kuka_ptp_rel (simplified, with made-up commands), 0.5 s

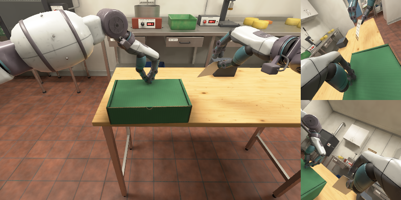R joints 113 75 -68 128 37 -39 57, 756 -244 218, 61 22 -76, 72 26 65, 14, tips 22 40 153, 30 75 154, 6 75 154. L joints 123 36 -78 93 90 -63 -4, 817 10 104, 1 -1 -100, -50 87 -1, 0, tips 19 -54 149, 34 -60 153, 5 -63 154. Torso joints 289. Base. Head 0 37. Camera 262 0 412, 80 0 -60, 0 -100 0

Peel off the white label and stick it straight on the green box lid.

R: PTP_REL {A1 -0.02, A2 -0.03, A3 -0.03, A4 -0.07, A5 0.00, A6 0.04, A7 -0.02}
R: GRIP(15.4)
R: SET_thumb({thumb_x -0.9, thumb_y -1.1, thumb_z -1.0})
L: PTP_REL {A1 -0.12, A2 -0.70, A3 0.17, A4 -1.61, A5 0.25, A6 -0.14, A7 -1.06}
L: SET_thumb({thumb_x -2.4, thumb_y 19.2, thumb_z 8.4})
L: SET_index({index_x 1.0, index_y -13.0, index_z 6.6})
L: SET_middle({middle_x -1.4, middle_y -6.9, middle_z 3.4})
